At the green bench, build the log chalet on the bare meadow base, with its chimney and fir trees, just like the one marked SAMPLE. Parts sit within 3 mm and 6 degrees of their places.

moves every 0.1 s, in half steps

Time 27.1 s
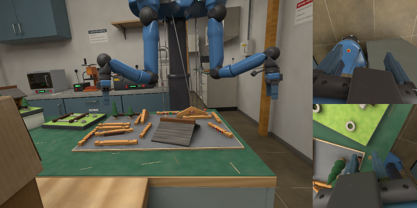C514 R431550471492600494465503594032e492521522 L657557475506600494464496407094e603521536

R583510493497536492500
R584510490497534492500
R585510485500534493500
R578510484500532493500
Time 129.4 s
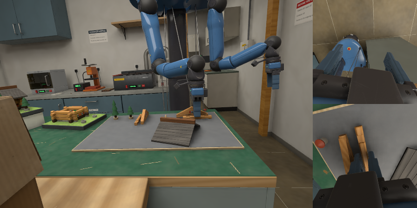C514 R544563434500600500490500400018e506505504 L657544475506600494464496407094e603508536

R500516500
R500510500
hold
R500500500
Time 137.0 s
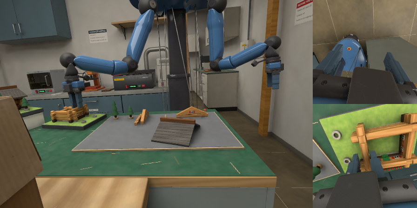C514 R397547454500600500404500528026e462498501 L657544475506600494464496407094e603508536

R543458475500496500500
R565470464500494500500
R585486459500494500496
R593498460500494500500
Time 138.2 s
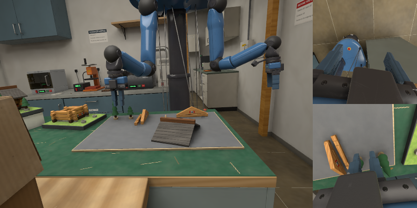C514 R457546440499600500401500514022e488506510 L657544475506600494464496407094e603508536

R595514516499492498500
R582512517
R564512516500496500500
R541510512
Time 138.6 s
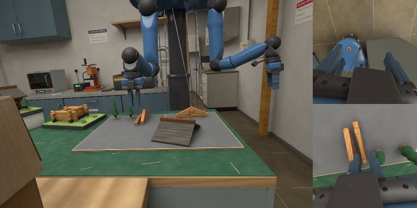C514 R474548444499600500400499510022e493508518 L657544475506600494464496407094e603508536

R520508506
R508504502501500497500
hold
hold
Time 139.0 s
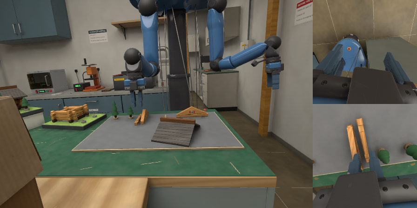C514 R475549444500600500400500510022e494508520 L657544475506600494464496407094e603508536

R498506482500500500503
R497514462
R494522445
R493530436
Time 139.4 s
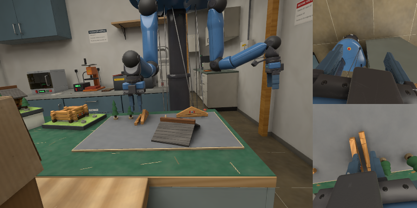C514 R475552437500600500400500510025e492507513 L657544475506600494464496407094e603508536

R495536435
R494540442
R496542463
R497540480497500499493
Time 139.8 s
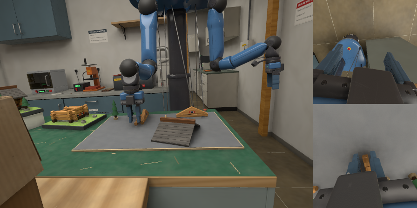C514 R473563424500600501400500510025e490505502 L657544475506600494464496407094e603508536

R500528493
R500516500
R501508509
R501502516
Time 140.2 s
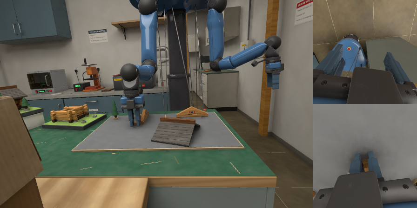C514 R474566425500600500400500510018e490505503 L657544475506600494464496407094e603508536

R500498519
R502498518
R502500511
hold
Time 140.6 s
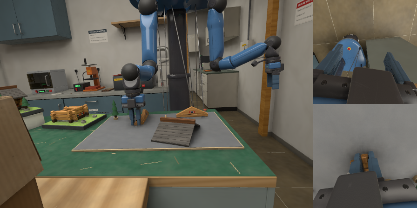C514 R474566428500600499400500510018e491506506 L657544475506600494464496407094e603508536

hold
R500500500500500500482
hold
hold
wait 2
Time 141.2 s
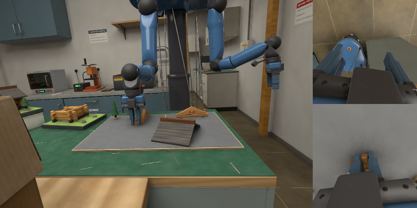C514 R474566428500600499400500510018e491506506 L657544475506600494464496407094e603508536

hold
hold
hold
hold
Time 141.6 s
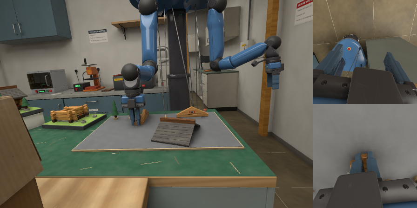C514 R474566428500600499400500510013e491506506 L657544475506600494464496407094e603508536

hold
R496498500
R491498501
R491500501500500500510
R496500500500498500504
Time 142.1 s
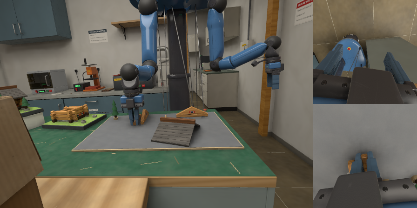C514 R472566428500600499400500510013e490506506 L657544475506600494464496407094e603508536

hold
hold
R500500507
R502500518
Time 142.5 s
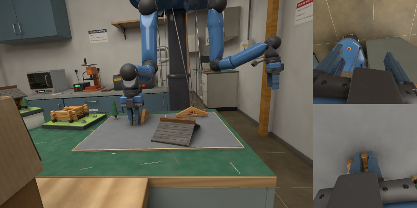C514 R472566428500600499400500509017e490506506 L657544475506600494464496407094e603508536

R502500525
R503500527
R503498527
R502500529
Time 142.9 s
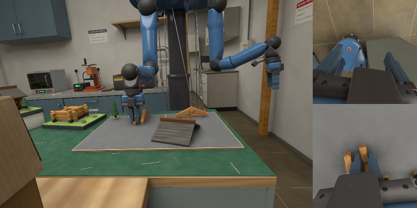C514 R473566434500600499400500509017e492507512 L657544475506600494464496407094e603508536

R501500521
R501500509
hold
R500500500501502502483
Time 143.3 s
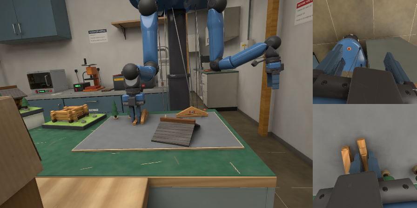C514 R473566437500600499400500509017e492507515 L657544475506600494464496407094e603508536

hold
hold
hold
hold
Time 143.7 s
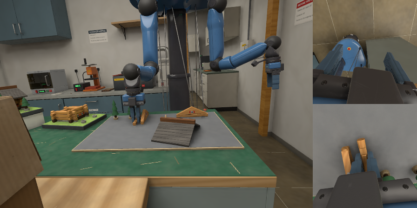C514 R473566437500600500400500510013e492507514 L657544475506600494464496407094e603508536

hold
hold
hold
R500486500
R500468500
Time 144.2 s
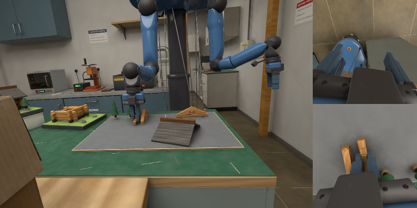C514 R473564437500600500400500510013e492507514 L657544475506600494464496407094e603508536

R498446501497500499500
R496426500496500500500
R485410502492500503500
R471404502489500502500
